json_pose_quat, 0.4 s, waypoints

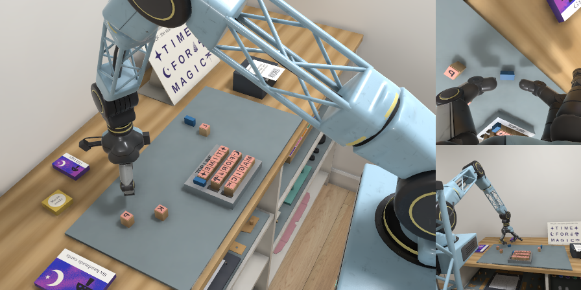R 729 -171 51, 2 -3 -100, 48 -88 4, 42, tips 0 -34 158, 30 124 157, 0 31 160, -30 123 159. Base. Camera 199 599 996, 26 -69 -67, -94 -35 0
{"arm": {"position": [0.729, -0.171, 0.051], "rotation": [0.018, 0.969, 0.248, 0.004], "gripper": 0.042, "thumb": [0.000, -0.034, 0.158], "index": [0.030, 0.124, 0.157], "middle": [0.000, 0.031, 0.160], "ring": [-0.030, 0.123, 0.159]}, "base": [0.000, 0.000, 0.000]}

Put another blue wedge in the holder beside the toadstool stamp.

{"arm": {"position": [0.729, -0.171, 0.031], "rotation": [0.018, 0.970, 0.243, 0.003], "gripper": 0.041, "thumb": [0.000, -0.033, 0.158], "ring": [-0.030, 0.125, 0.157]}}
